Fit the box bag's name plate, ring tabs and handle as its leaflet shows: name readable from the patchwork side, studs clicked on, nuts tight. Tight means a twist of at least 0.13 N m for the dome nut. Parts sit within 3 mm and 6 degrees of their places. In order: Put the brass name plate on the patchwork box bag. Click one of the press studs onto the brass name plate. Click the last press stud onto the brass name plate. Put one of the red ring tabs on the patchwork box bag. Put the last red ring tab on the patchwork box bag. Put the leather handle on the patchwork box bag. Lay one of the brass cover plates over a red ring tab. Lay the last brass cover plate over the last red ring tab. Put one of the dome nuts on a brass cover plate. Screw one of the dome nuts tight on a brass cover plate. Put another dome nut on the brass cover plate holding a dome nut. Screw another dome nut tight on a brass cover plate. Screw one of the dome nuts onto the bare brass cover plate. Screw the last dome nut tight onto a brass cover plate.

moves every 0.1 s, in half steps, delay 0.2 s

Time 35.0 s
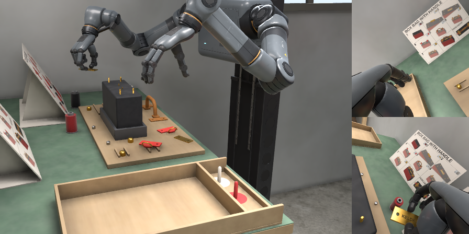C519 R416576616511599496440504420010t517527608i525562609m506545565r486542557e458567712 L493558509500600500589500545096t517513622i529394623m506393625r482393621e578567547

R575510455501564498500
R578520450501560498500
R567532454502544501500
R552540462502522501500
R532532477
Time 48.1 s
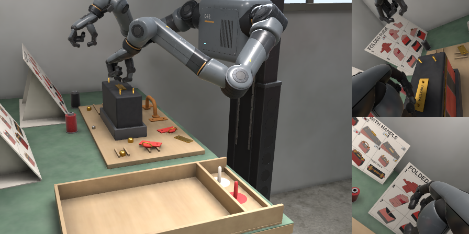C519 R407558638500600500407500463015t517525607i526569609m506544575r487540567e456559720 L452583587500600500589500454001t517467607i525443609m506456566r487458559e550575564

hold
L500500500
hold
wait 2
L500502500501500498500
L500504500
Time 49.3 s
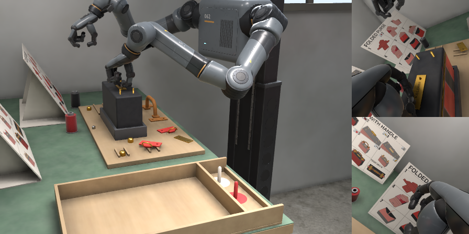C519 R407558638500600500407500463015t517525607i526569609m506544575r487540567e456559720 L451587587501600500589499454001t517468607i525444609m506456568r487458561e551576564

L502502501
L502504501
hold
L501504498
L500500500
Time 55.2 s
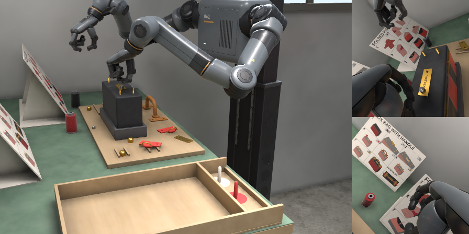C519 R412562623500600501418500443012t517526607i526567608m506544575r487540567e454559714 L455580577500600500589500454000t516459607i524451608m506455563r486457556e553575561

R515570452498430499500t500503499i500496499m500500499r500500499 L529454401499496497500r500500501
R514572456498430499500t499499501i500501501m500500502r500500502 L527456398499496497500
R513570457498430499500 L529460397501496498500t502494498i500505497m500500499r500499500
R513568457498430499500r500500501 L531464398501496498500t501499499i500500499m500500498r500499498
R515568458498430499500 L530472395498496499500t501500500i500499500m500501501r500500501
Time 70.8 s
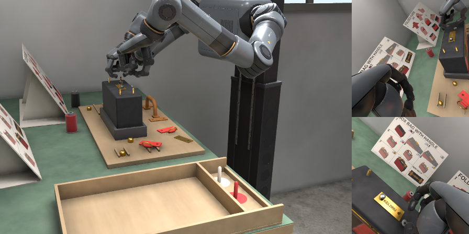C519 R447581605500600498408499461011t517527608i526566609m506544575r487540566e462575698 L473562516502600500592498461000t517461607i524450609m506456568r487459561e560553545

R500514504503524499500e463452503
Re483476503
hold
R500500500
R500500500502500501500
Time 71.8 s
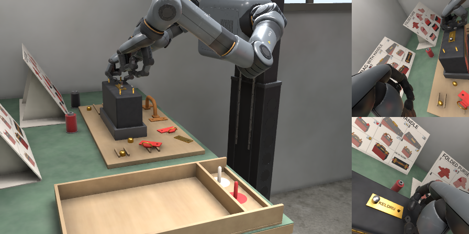C519 R448585606500600500401500488011t517527608i526566609m506544575r487540566e458570693 L473562516502600500592498461000t517461607i524450608m506456568r487459561e560553545

R500512500e498498505
R500512500
R500510500
R500508500
R500500500
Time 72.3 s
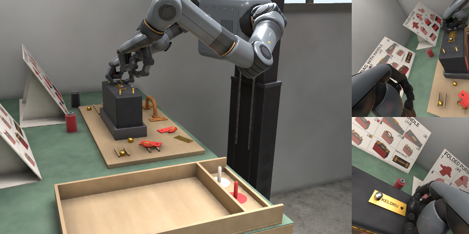C519 R448588606500600501401500488011t517527608i526565609m506544575r487540566e458570694 L473562516502600500592498461000t517461607i524450608m506456568r487459561e560553545

hold
hold
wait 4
Rt500503500i500497500
R500502500t500505500i499495500
hold
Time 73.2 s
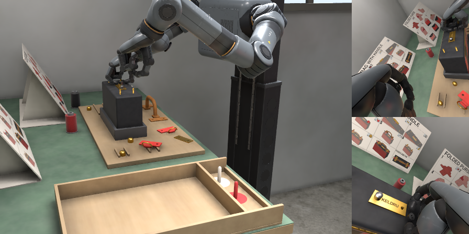C519 R448588606500600500401500488011t517527608i526565609m506544575r487540566e458570694 L473562516502600500592498461000t517461607i524450608m506456568r487459561e560553545

Ri499495500
Ri499495500
Rt500501500i499495500
Rt500502500i500495500
Rt500499499i500499499
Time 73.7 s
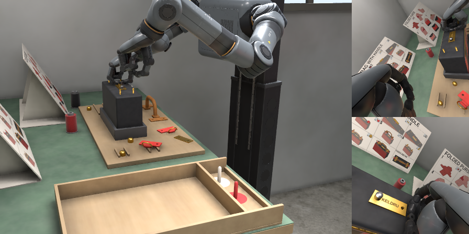C519 R448588606500600500401500488003t517532608i525558609m506544575r487540566e458570694 L473562516502600500592498461000t517461607i524450608m506456568r487459561e560553545

Rt501502498i500498498m500500498r500500498
Rm500500497r500500497
Rt501504499i500497499
Rm500500497r500500497
Rm500500497r500500497
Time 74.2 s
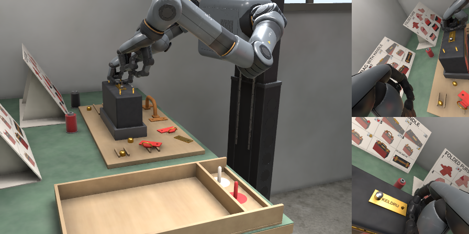C519 R448589606500600500401500488002t517532606i525556608m506544573r487541564e458570694 L473562516502600500592498461000t517461607i524450608m506456568r487459561e560553545

Ri500496499m500500497
Rm500500497r500500497
Lt501498499
R500496500m500500497r500501498
R501490503
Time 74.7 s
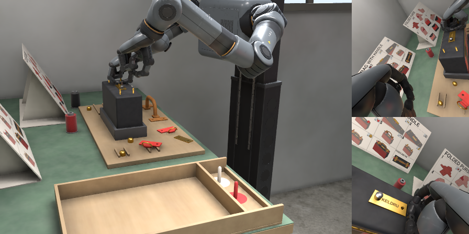C519 R448588606500600500401500488001t517532607i525556609m506544568r487541560e458570694 L473562516502600500592498461000t517461607i524450608m506456568r487459561e560553545

R500486504
R499488506
R498490514
R496492523
R497496527
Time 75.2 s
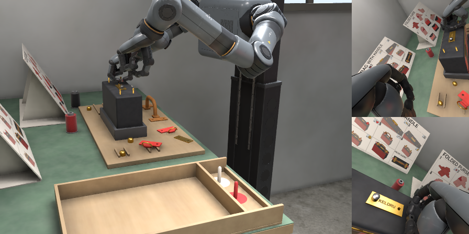C519 R448586607500600500401500488001t517532607i525555609m506544566r487541559e458570694 L473562516502600500592498461000t517460607i524449608m506456568r487459561e560553545

R495498526
R496500524
R496500523
R498500514
hold
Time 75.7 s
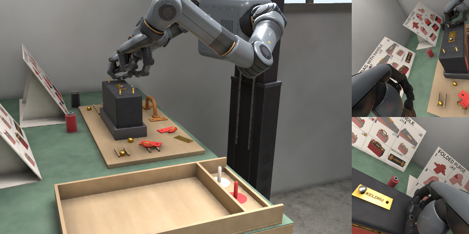C519 R447585614500600500401500488001t517532607i525555609m506544566r487541559e458570700 L473562516502600500592498461000t517460607i524449608m506456568r487459561e560553545

hold
hold
R502498501498500499500
R500498504
hold
R498500504
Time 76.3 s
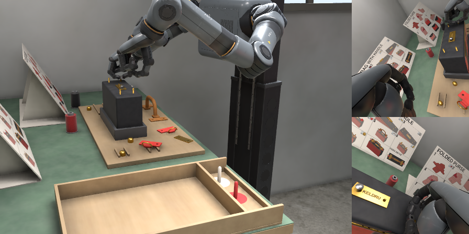C519 R446585615500600500401500488001t517532607i525555609m506544566r487541559e458570702 L473562516502600500592498461000t517460607i524449608m506456568r487459561e560553545

R498498504
R499498506
R499498506 Lt500499499
R499498506
hold
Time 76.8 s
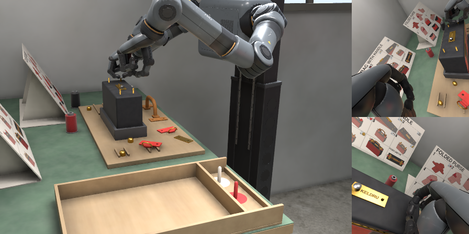C519 R446585616500600500401500488001t517532607i525555609m506544566r487541559e458570703 L473562516502600500592498461000t517460607i524449608m506456568r487459561e560553545

R499500502
Lt501499500
hold
hold
R498500504
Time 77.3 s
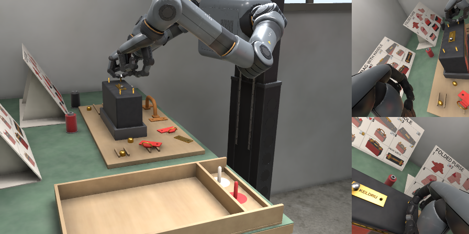C519 R446584616500600500401500488001t517532607i525555609m506544566r487541559e458570704 L473562516502600500592498461000t516461607i524450608m506456568r487459561e560553545

R498500505
R497500507
R499500508
R499500508
R499500506
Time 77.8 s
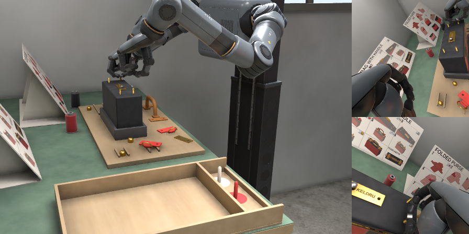C519 R446584618500600500401500489001t517532607i525555609m506544566r487541559e458570705 L473562516502600500592498461000t517461607i524450608m506456568r487459561e560553545

R499502506
R499502506
R499502506 Lt501498499
R498502505
R498502505
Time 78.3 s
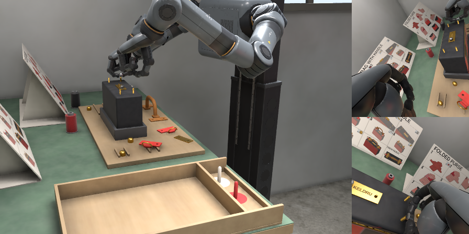C519 R445584619500600500401500488001t517532607i525555609m506544566r487541559e459570707 L473562516502600500592498461000t517461607i524450608m506456568r487459561e560553545

R500502504
R501502503
hold
R500500500
hold
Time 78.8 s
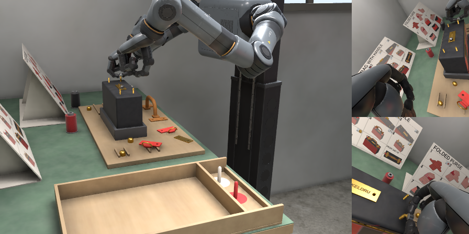C519 R445585620500600500401500488001t517532607i525555609m506544566r487541559e459570708 L473562516502600500592498461000t517460607i524450608m506456568r487459561e560553545

hold
R496498498502500501500t500503500i500496498m500501499r500501499
R495494496
R499496493
R501498492
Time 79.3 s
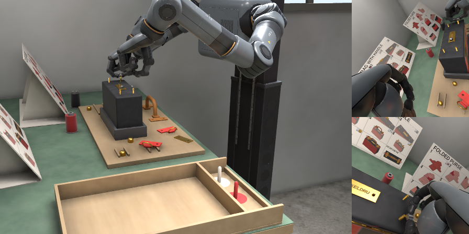C519 R444585620500600500401500488001t517532607i525555609m506544566r487542558e459570708 L473562516502600500592498461000t517460607i524450608m506456568r487459561e560553545

R502502495
R502504496
R500506500
R499506502
R499506502
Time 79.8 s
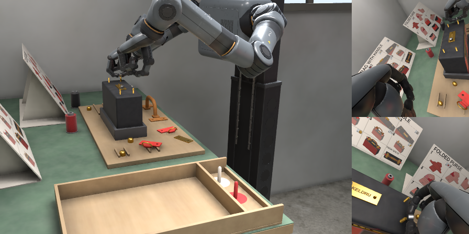C519 R444584619500600500401500489001t516532608i525554608m506545565r487542558e458570706 L473561516502600500592498461000t517460607i524450608m506456568r487459561e560553545

R499506502
R499506502
R499506502e498496505
R500508500e498496504
R500506500e499498502
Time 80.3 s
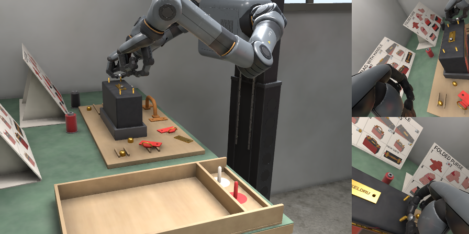C519 R444586620500600500401500488001t516532608i525554608m506545565r487542558e459570708 L473562516502600500592498461000t517460607i524450608m506456568r487459561e560553545

R500504500t502504498i500498498
R502504501
R500504500
R501502498
hold
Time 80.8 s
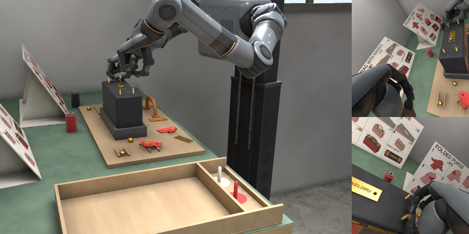C519 R444587620500600500401500488001t516532607i525555608m506545565r487542558e459570708 L473562516502600500592498461000t517460607i524450608m506456568r487459561e560553545

hold
R499498502
R500494504
R501484503
R501476498
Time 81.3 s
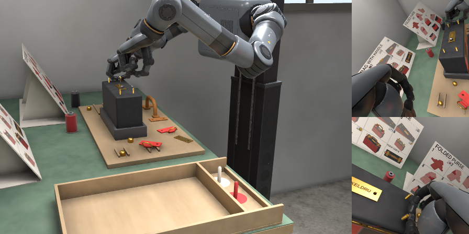C519 R444587620500600500401500488001t517532607i525555608m506545565r487542558e459570709 L473562516502600500592498461000t517460607i524450608m506456568r487459561e560553545

R505482489
R508492482
R510500478
R510504478
R506508487
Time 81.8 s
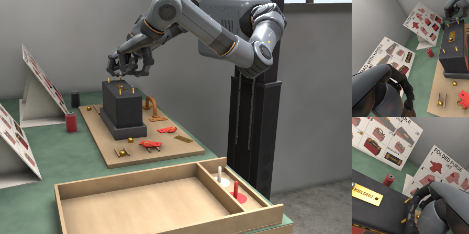C519 R445583617500600500401500488001t517532607i525555608m506545565r487542558e458569705 L473562516502600500592498461000t517460607i524450608m506456568r487459561e560553545

R501512498
R498508504
R497502507
Re498494510
R499498506
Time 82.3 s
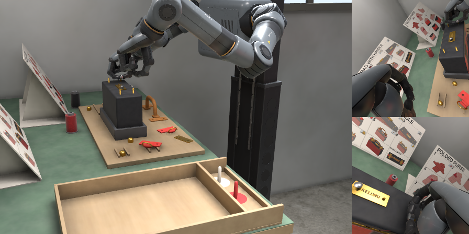C519 R446586616500600500401500488001t517532607i525555608m506545565r487542558e458570703 L473562516502600500592498461000t517460607i524450608m506456568r487459561e560553545

R498498505
R498498505
R497500507
R496500509
R497500507
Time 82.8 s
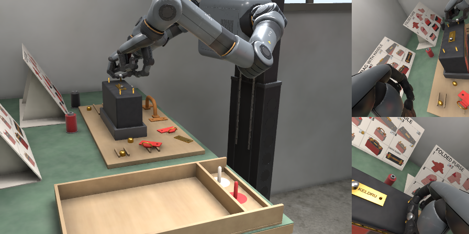C519 R446585617500600500401500488001t517532607i525555608m506545565r487542558e458569704 L473562516502600500592498461000t517460607i524450608m506456568r487459561e560553545

R499500506
R500500504
R499500502
hold
hold
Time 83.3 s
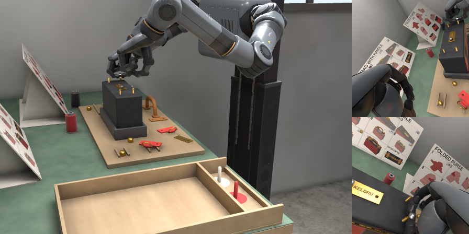C519 R445585619500600500401500488001t517532607i525555608m506545565r487542558e458569706 L473562516502600500592498461000t517460607i524450608m506456568r487459561e560553545

hold
R500496500
R500490500
R501488498 Lt501499500
R500490496
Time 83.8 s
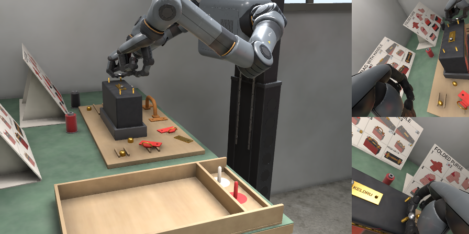C519 R445585619500600500401500488001t517532607i525555608m506545565r487542558e458569706 L473562516502600500592498461000t517460607i524450608m506456568r487459561e560553545

R499492493
R500494491 Lt500499499
R500496491
R500498491
R499500488
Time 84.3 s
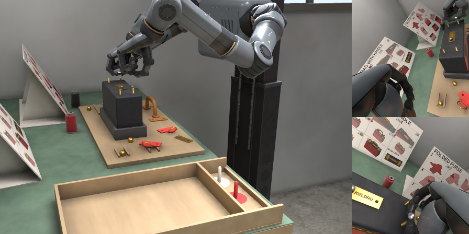C519 R445582617500600500401500488001t517532607i525555608m506545565r487542558e457569704 L473562516502600500592498461000t517461607i524450608m506456568r487459561e560553545

R499500488
R499498488
R498498490
R498500490
R500500489498500499500 Lt501498500
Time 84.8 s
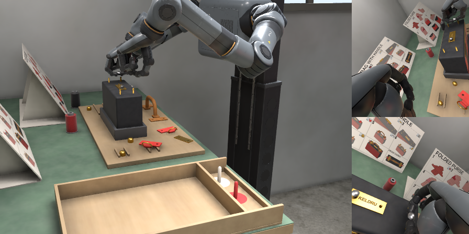C519 R444582614500600500401500488001t517532607i525555608m506545565r487542558e457568701 L473562516502600500592498461000t516461607i524450608m506456568r487459561e560553545

R500500489
R499500488
R499500488
R500504491
R499506493
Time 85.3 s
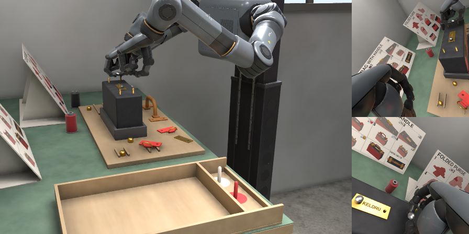C519 R444582611500600500401500488001t517532607i525555608m506545565r487542558e457568698 L473562516502600500592498461000t516460607i524449608m506456568r487459561e560553545

R499508493
R501508494
R501508494
R500510496
R500510500
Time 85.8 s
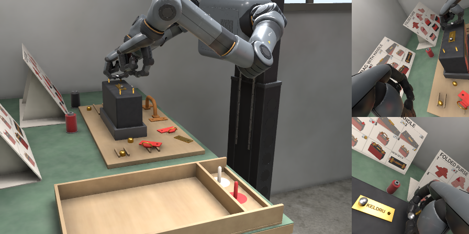C519 R444584609500600500401500488001t517532607i525555608m506545565r487542558e457568697 L473562516502600500592498461000t516460607i524449608m506456568r487459561e560553545

R501510503i500498500
R500512500
R500510500
R500506500t501505498i499496498
R500506500
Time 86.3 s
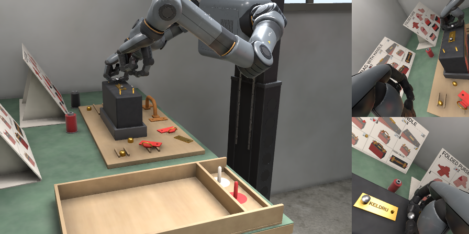C519 R444587608500600500401500488001t517532607i525556609m506545565r487542558e458569697 L473562516502600500592498461000t516460607i524449608m506456568r487459561e560553545

Lt501499499
R500504500
R500504500
hold
R500500500
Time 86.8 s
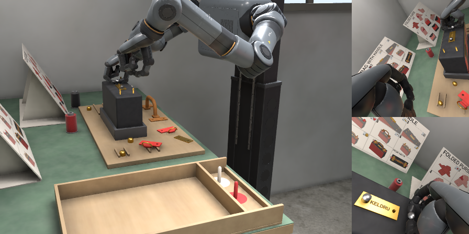C519 R444588608500600500401500488001t517533607i525556609m506545565r487542558e458570697 L473562516502600500592498461000t517460607i524449608m506456568r487459561e560553545

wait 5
Rt502504499
R502500501t501502500i500498500
Rt500499500i500501500
hold
Rt500498499i500502499
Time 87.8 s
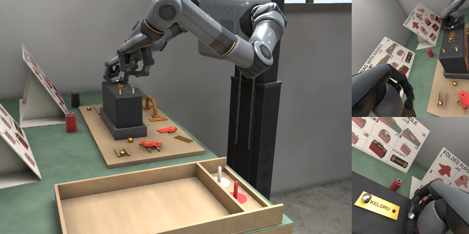C519 R444588608500600500401500488001t517533607i525556609m506545565r487542558e458570697 L473562516502600500592498461000t517460607i524449608m506456568r487459561e560553545

Rt500498500i500502500
Rt500496500i500504500
Rt500496500i501508500m500499504r500499504
Ri501508500m500499507r500498506
Rt501500501i501506501m500499507r500498507
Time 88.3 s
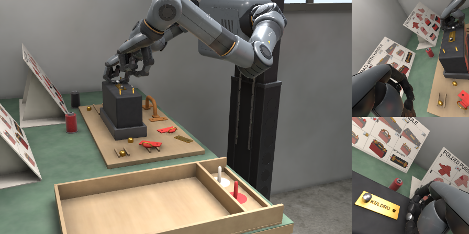C519 R444588608500600500401500488005t517530607i525558608m506545565r487542558e458570697 L473562516502600500592498461000t517460607i524449608m506456568r487459561e560553545

Ri500501501m500500505r500499505
Ri500499501m500500503
Rt500501500i500499500m500500502r500500502
Rt500503499i500497499m500501500r500500499
Rt500504498i500497498m500500497r500500497
hold
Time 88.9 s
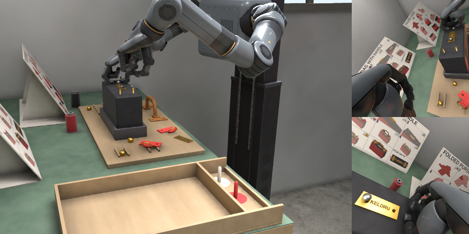C519 R444588608500600500401500488010t517528608i526565609m506544574r487540566e458570697 L473562516502600500592498461000t517460607i524449608m506456568r487459561e560553545

R492482503t500498501i500501501m500500502r500500502 L495498522500498500500t500501500i500499500m500500501r500500501
R477452507500496500500 L484498554500492500500t500506501i501492501m500500503r500501503
R474450510 L484498559500490500500t500512502i501486501m500500506r500501505
R486476507500498500500t500499500m500500501 L491498533500494500500t500512501i501486501r500501505
R497494503 Li501491500m500500504
